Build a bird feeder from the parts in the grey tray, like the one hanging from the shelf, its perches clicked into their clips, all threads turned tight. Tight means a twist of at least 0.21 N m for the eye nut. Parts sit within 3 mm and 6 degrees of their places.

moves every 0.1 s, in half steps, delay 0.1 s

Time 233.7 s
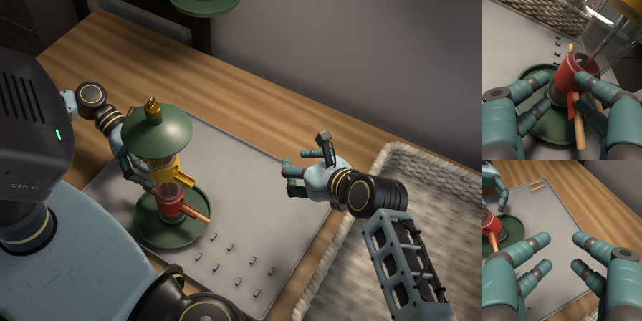C554 R529687381460561568586500550023t518480631i519520631m481519631r481480631e556650267 L459719398569534436451456424026t519521631i519479631m481479631r481524631e355687397

L482468506507494500500r500492499
L461464525511486502500r500493499
L451470545522480519500r500501500
L454478562536476541500r500503501
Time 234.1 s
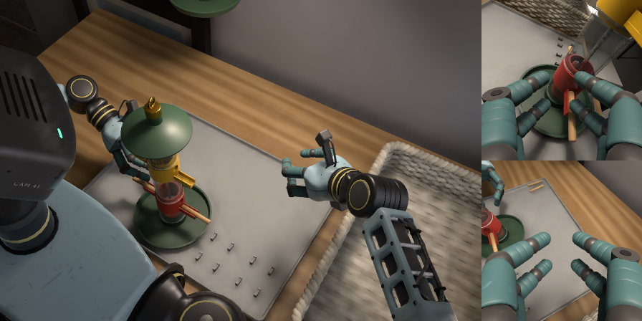C554 R529687381460561568586500551023t518480631i519520631m481519631r481480631e556650267 L455715400571537441455459420026t519521631i519479631m481479631r481517630e351683396

L473490573544474562500r500504501
L495502582547472575500
L511512587542458569500
L525520589535438549500r500501500
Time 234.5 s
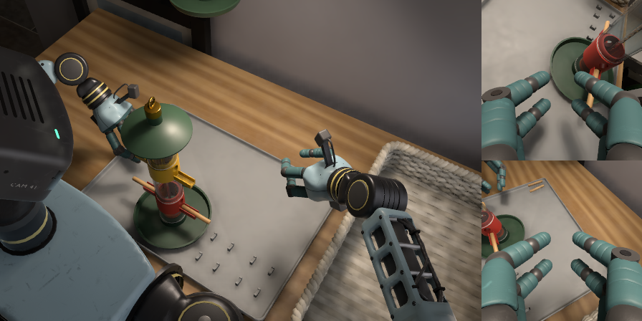C554 R529687381460561568586500550023t518480631i519520631m481519631r481480631e556650267 L451715413558573464481469407026t519521631i519479631m481479631r481520631e348672401

L523524580532420519500
L512522566530408487500
L499518551535402466500
L495512536540406454500
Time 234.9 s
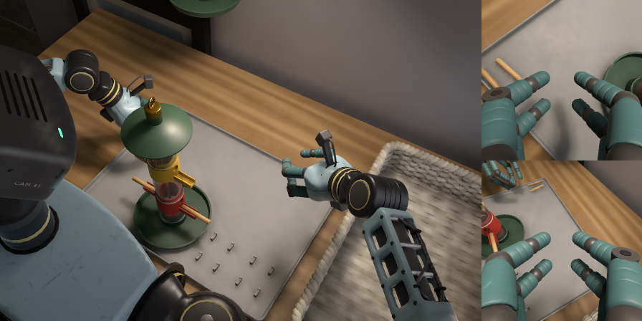C554 R530687381460561568586500550023t518480631i519520631m481519631r481480631e556650267 L454719429557582507530487406026t519521631i519479631m481479631r481521631e351672403

L495508526545410453500
L499506521550414457500e510614427
L500506520547418466500e540660401
L496508518540430480500e562662387
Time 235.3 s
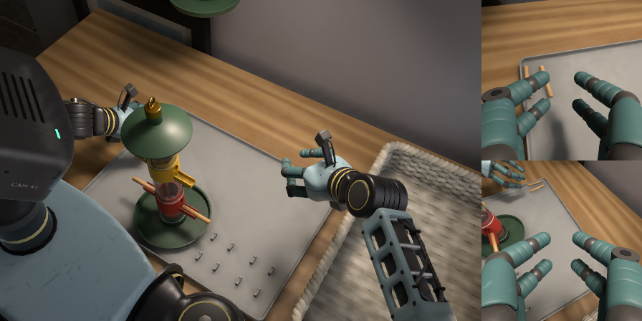C554 R529687381460561568586500550023t518480631i519520631m481519631r481480631e556650267 L454720435558559557572496431026t519521631i519479631m481479631r481521631e346678395

L492512513526446491500e565626400
L494512505513468498500e546574435
hold
hold
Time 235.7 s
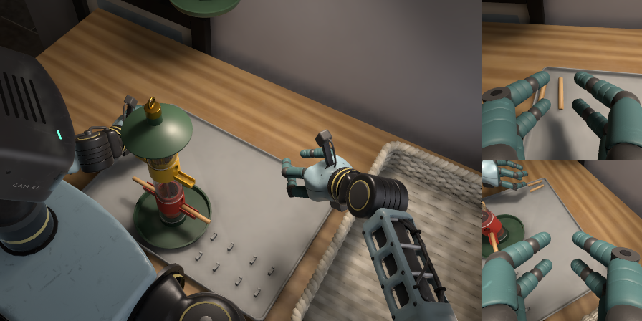C554 R530687381460561568586500550023t518480631i519520631m481519631r481480631e556650267 L453721438542545579589499454026t519521631i519479631m481479631r481521631e355700379

hold
hold
hold
hold
L507528515t500498499i500503499m500503499r500497499e517518482
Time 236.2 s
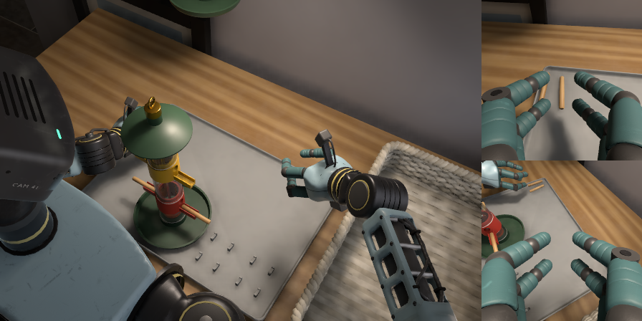C554 R529687381460561568586500550023t518480631i519520631m481519631r481480631e556650267 L453722438541545580589500455026t519521631i519479631m481479631r481521631e356702378

L513556528t500495499i500508498m500508498r500492498e529528475
L513570530t500498499i500503499m500503499r500497499e535534466
L510564520t500496499i500506498m500506498r500494498e531528464
L504542509t500502501i500497501m500497501r500503501e521520471
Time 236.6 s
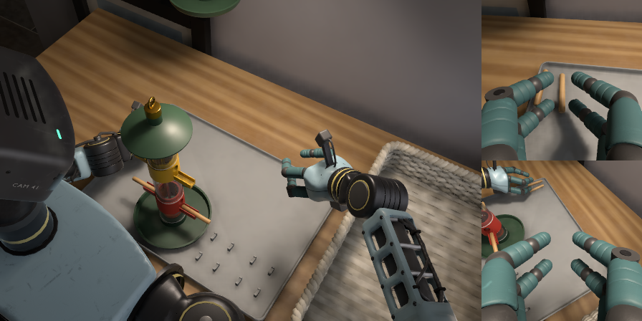C554 R530687381460561568586500550023t518480631i519520631m481519631r481480631e556650267 L455730442540545580589500455018t519518630i519484630m481483630r481516630e360705375

Le511510484
hold
hold
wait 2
Lm500498501
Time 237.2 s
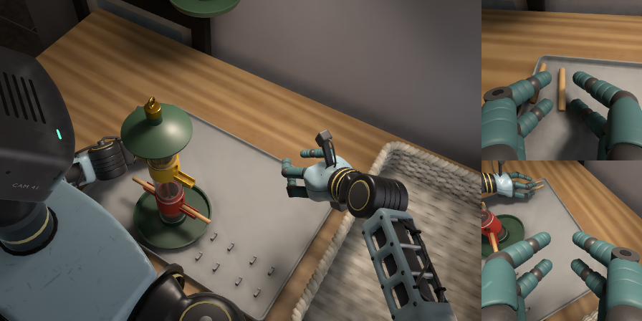C554 R529687381460561568586500550023t518480631i519520631m481519631r481480631e556650267 L456734443541545579589500455022t519520631i519481631m481481631r481519631e362708371

Lr500502500
Lr500501500
Lm500498501
hold
Lm500497501
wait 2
Lt500495500i500504500m500504500r500496500
Lm500505500
Lt500495500i500504500r500496500
Lt500495500i500504500m500506500r500496500
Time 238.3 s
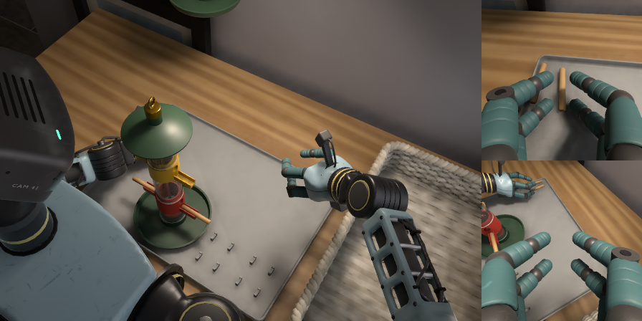C554 R529687381460561568586500550023t518480631i519520631m481519631r481480631e556650267 L456734443540545580589500455015t519516631i519484631m481483631r481517631e362708371

L500502500500502500500t500495500i500504500r500496500
Lt500495500i500504500m500506499r500496500
L500500500t500495500i500504500m500507499r500496500
L500500500500500500500t500495500i500504500m500507499r500496500
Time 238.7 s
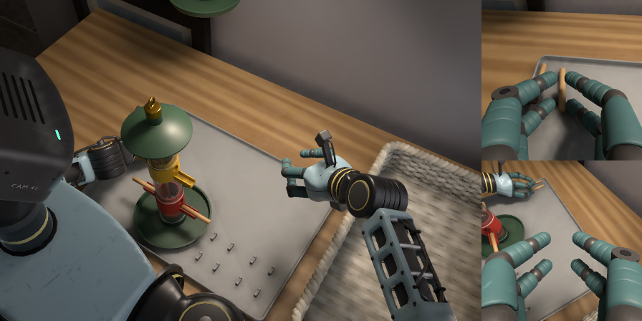C554 R529687381460561568586500550023t518480631i519520631m481519631r481480631e556650267 L456734443541545579589500454006t519510631i519488631m481485632r481512631e362708371

Lt500495500i500504500m500507499r500496500
Li500504500m500507499r500496500
Li500504500m500502499r500501500
Li500501499m500504498r500498499
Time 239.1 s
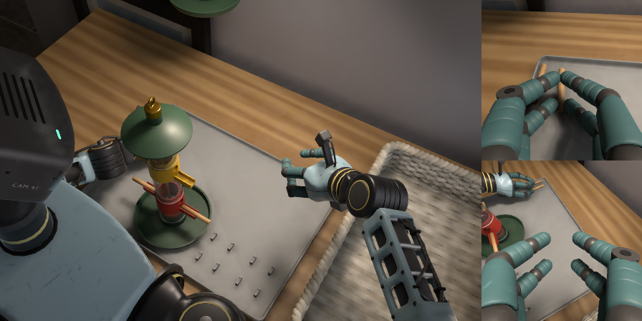C554 R529687381460561568586500550023t518480631i519520631m481519631r481480631e556650267 L456734443540545579589500454000t519505631i519491631m481488632r481510631e362708371

Lt500496498i500505498m500508497r500494498
Lm500508497r500494498
Li500505498r500494498
hold
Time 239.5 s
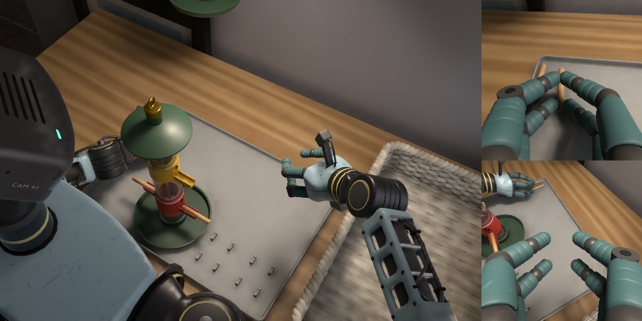C554 R529687381460561568586500550023t518480631i519520631m481519631r481480631e556650267 L456734443541545579589500454000t519504631i519492631m481488632r481509631e362708371

hold
L498474497498514497500
L494446492495530494500
L485422484492556489500e396394574
L479414469488576487500i500504498e377332599
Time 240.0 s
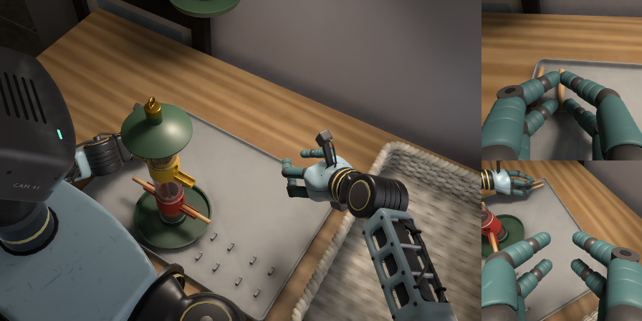C554 R530687381460561568586500550023t518480631i519520631m481519631r481480631e556650267 L456731443546546576586499448000t519504631i519492631m481489632r481509631e358705374

L472412456485588487500e381270611
L466412443483590491500
L454412440481582495500t500498499
L448412439480574497500e526190563
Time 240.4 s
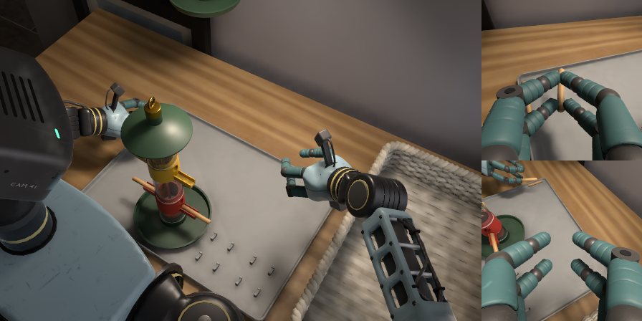C554 R529687381460561568586500550023t518480631i519520631m481519631r481480631e556650267 L452717435578546542552488416000t519504631i519492631m481489632r481510631e339672391

L443410435480570500500e578202536
L442406431480568500500e607242509
L441408429478570501500
L440410430477572500500e587372479
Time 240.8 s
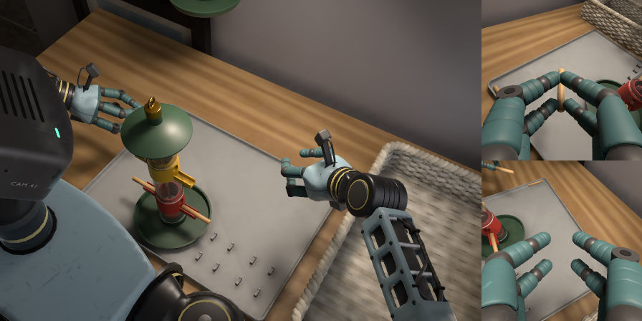C554 R529687381460561568586500550023t518480631i519520631m481519631r481480631e556650267 L443702424588548502514478403000t519505631i519492631m481489632r481510631e346622398

L445416434474576499500e570424490
L457424440473576501500e558460506
L480446450477568503500
L504468459482554503500
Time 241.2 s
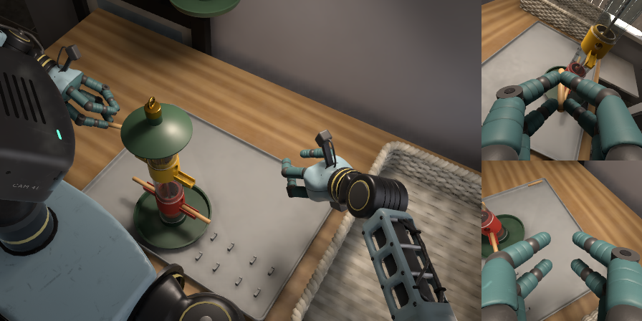C554 R529687381460561568586500550023t518480631i519520631m481519631r481480631e556650267 L434687412579545459474465410000t519505631i519492631m481489632r481510631e360604395

L514486472488534501500i500503499
hold
hold
Li500503498
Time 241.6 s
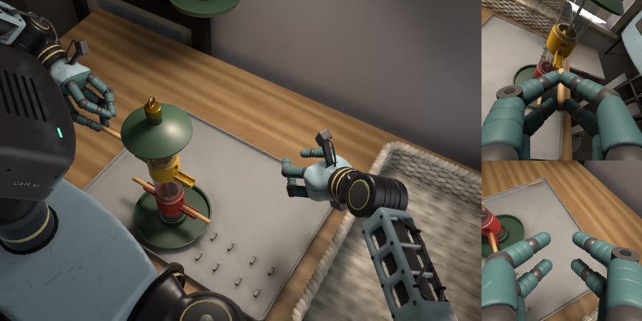C554 R530687381460561568586500550023t518480631i519520631m481519631r481480631e556650267 L435683406566542438454458422000t519505631i519492631m481489632r481510631e366604399

hold
hold
L525502476500494500500
L549508455500488500500
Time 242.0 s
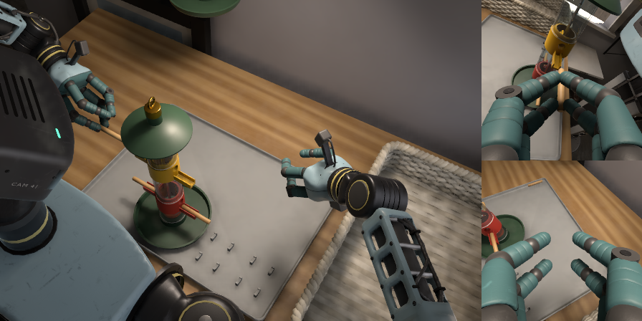C554 R529687381460561568586500550023t518480631i519520631m481519631r481480631e556650267 L435683406566542438453458422000t519505631i519491630m481489632r481510631e366604400

L560514444500486500500
L555520450500488500500
L539518468
L521514484
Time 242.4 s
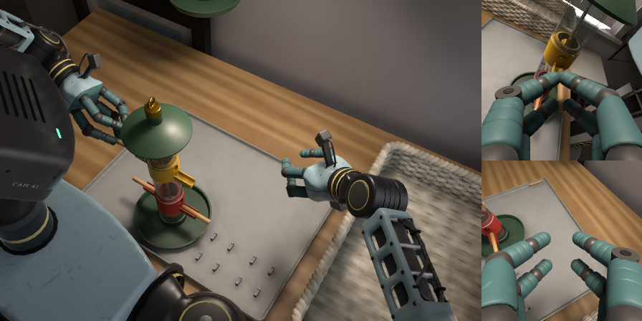C554 R529687381460561568586500550023t518480631i519520631m481519631r481480631e556650267 L444685399570542442458457420000t519505631i519491630m481489632r481510631e366604400

L508512494
L502510496
hold
hold
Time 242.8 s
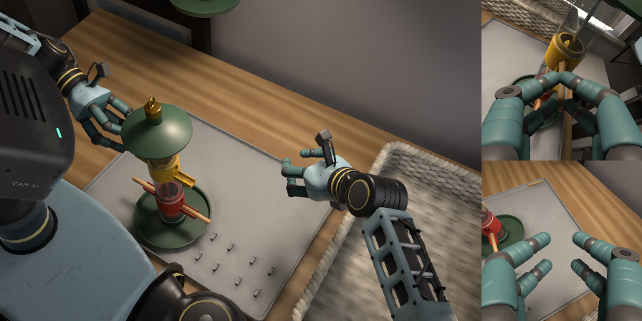C554 R529687381460561568586500550023t518480631i519520631m481519631r481480631e556650267 L447688397571542443460457419000t519505631i519491630m481489632r481510631e367606402

hold
hold
Lt500500499i500502499m500506498r500496498
Lt500507500i500496500m500499499r500502499
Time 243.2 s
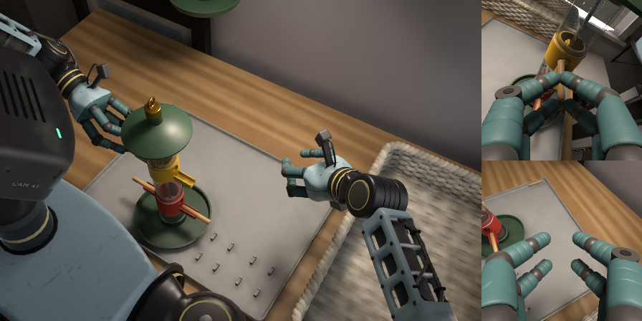C554 R529687381460561568586500550023t518480631i519520631m481519631r481480631e556650267 L447688397571542443460457419000t519505631i519491630m481489632r481510631e367606402

L499498498t500515501i500489501m500493500r500509500
Lt500516501i500487501m500490500r500511500
Lt500511500m500491500
hold
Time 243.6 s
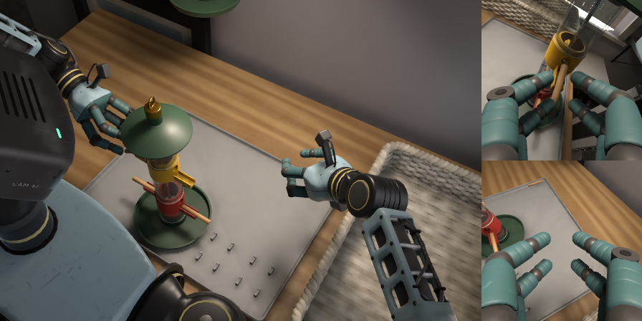C554 R529687381460561568586500550023t518480631i519520631m481519631r481480631e556650267 L447688397571542443460457419021t519519632i519482631m481482631r481518631e367606402

Li500498500
Lt500499500
Lt500499500
hold
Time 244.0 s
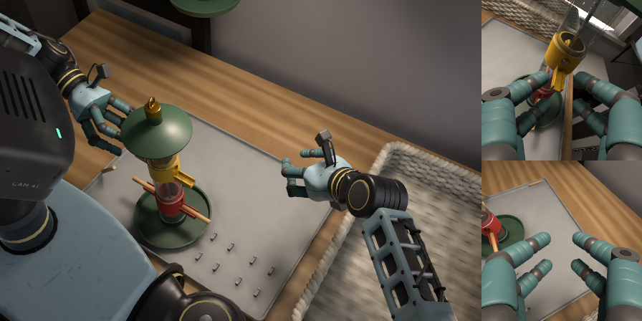C554 R529687381460561568586500550023t518480631i519520631m481519631r481480631e556650267 L447688397571542443460457419027t519521631i519478631m481479631r481521631e367606402

hold
hold
hold
hold
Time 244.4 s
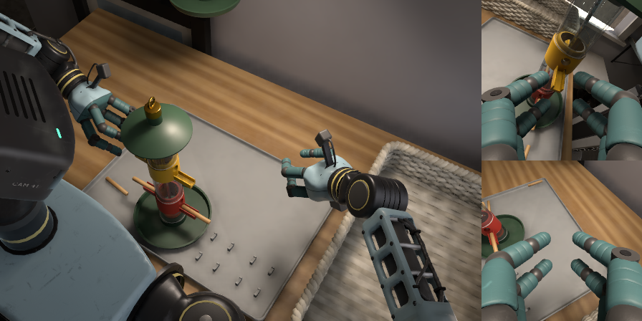C554 R529687381460561568586500550023t518480631i519520631m481519631r481480631e556650267 L447688397571542443460457419026t519521631i519478631m481479631r481521631e367606402

L494482499
L490468503502498499500
L473462521506490498500
L461470542512480496500
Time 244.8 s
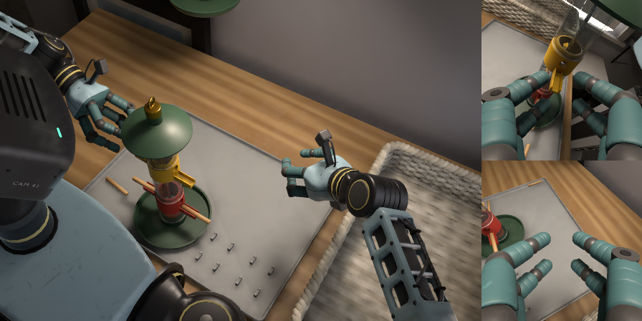C554 R529687381460561568586500550023t518480631i519520631m481519631r481480631e556650267 L446685397571542444460458418026t519521631i519478631m481479631r481521631e366605400

L461482575521466494500
L472496599530452493500
L483510613535442496500
L491522617540438503500
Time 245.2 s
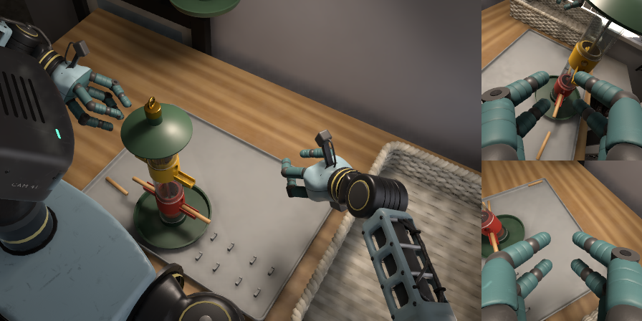C554 R529687381460561568586500550023t518480631i519520631m481519631r481480631e556650267 L441682411582545466478470407026t519521631i519478631m481478631r481521631e359602393

L491524617537440509500i500501500
L490520613535446513500
L490512593530454513500
L491506567524462512500
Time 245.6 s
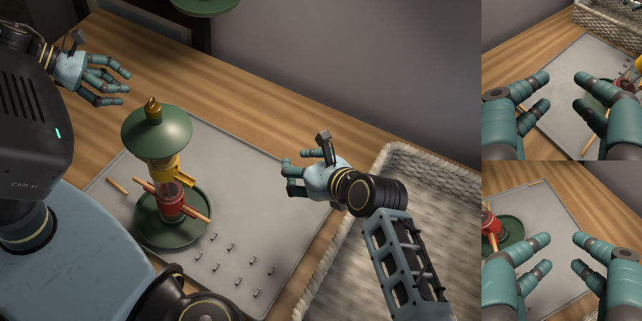C554 R529687381460561568586500550023t518480631i519520631m481519631r481480631e556650267 L440686432585552504511491401026t519521631i519479631m481478631r481521631e352606390

L493502538516476508500
hold
hold
L500500500
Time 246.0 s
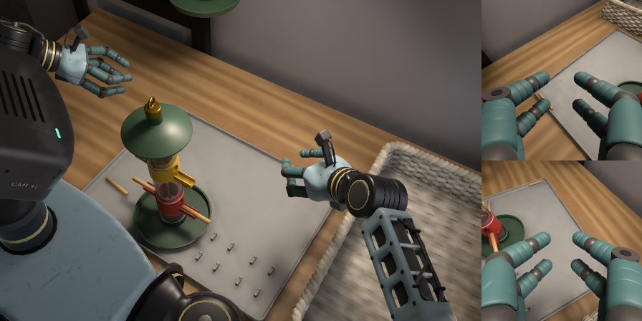C554 R529687381460561568586500550023t518480631i519520631m481519631r481480631e556650267 L439687439581555520524500403025t519521631i519479631m481478631r481521631e349608389

hold
hold
L500498500
L506496505503498498500
L519490518511496494500e488528514
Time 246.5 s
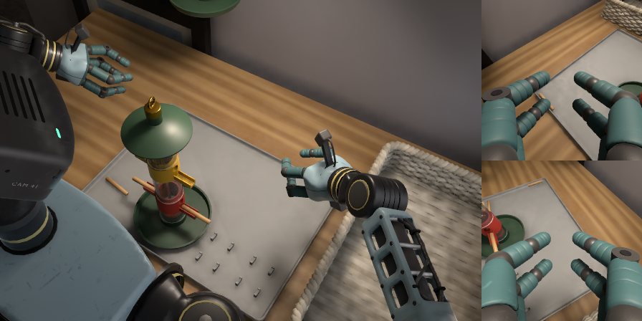C554 R529687381460561568586500550023t518480631i519520631m481519631r481480631e556650267 L439687439581555521524500403025t519521631i519479631m481478631r481521631e348609390

L534484535517492489500e480552523
L540478550523486487500e470578530
L542474561523482487500
L532472569522478489500e459630529
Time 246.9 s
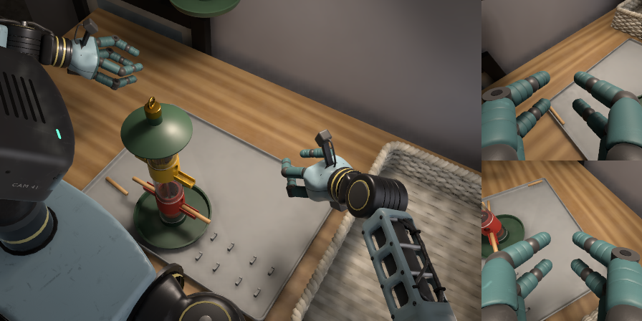C554 R529687381460561568586500550023t518480631i519520631m481519631r481480631e556650267 L445684446583547530530509405025t519521631i519479631m481478631r481521631e346616393

L516476573517474492500e460650520
L495484569508474497500e467668510
L473496561498478501500e475674494
L456508544490484503500e482672476
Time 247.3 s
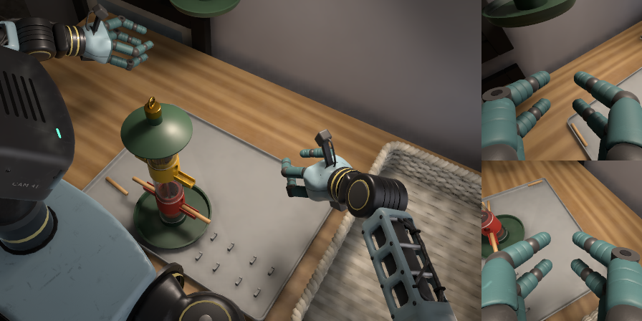C554 R529687381460561568586500550023t518480631i519520631m481519631r481480631e556650267 L448680459579541545543515411025t519521631i519479631m481478631r481521631e340638397

L444520522482494503500e492660463
L439526506480502500500e502640456
L441526495482508496500e508614454
L450524488485510494500e510590457
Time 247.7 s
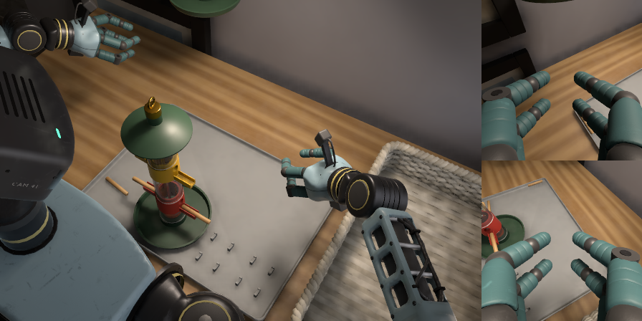C554 R529687381460561568586500550023t518480631i519520631m481519631r481480631e556650267 L439684463577547543546507411025t519521631i519479631m481478631r481521631e338666392

L462518486489510496500e513566468
L476512488e509538478
hold
hold
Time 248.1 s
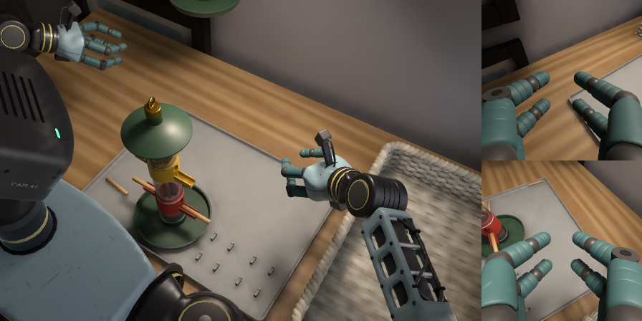C554 R529687381460561568586500550023t518480631i519520631m481519631r481480631e556650267 L433687461580547536541500409025t519521631i519479631m481478631r481521631e339679385

L499498498500500500500
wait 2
L499498496500502500500t500499500i500501500m500502500r500499500
L497500480500516500500t500498499i500504499m500505499r500496499
L493504460500532500500t500495499i500509498m500509498r500491498
L487512427500546500500t500498499i500503499m500503499r500497499
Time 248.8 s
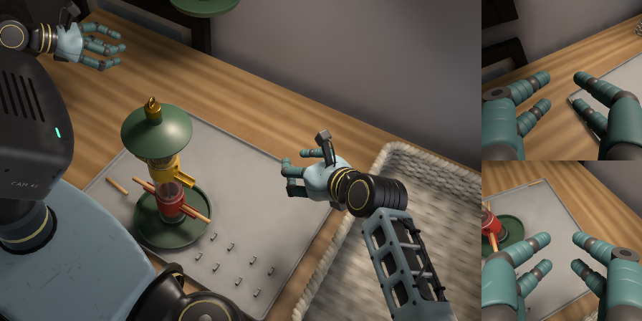C554 R529687381460561568586500550023t518480631i519520631m481519631r481480631e556650267 L432687460581547534539500408024t519520631i519480631m481480631r481520631e340680385

L482522401498554501500t500501501i500498501m500498501r500501501
L478538389500560500500m500496501r500504501
L476552385500564497500
L475564391499566496500
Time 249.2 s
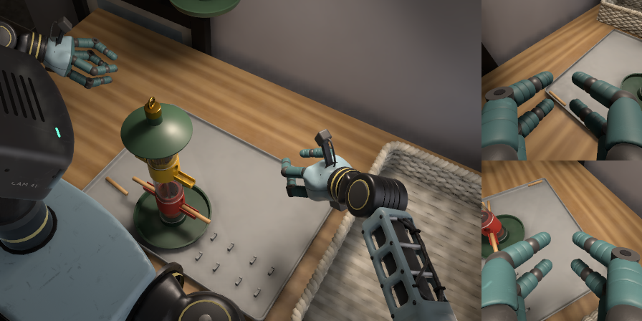C554 R529687381460561568586500551023t518480631i519520631m481519631r481480631e556650267 L430691446587548510511500401021t519519631i519482631m481482631r481518631e340685379

L476572395499566496500i500499500
L477580397499562496500
L481586399498560497500
L486586402499556498500
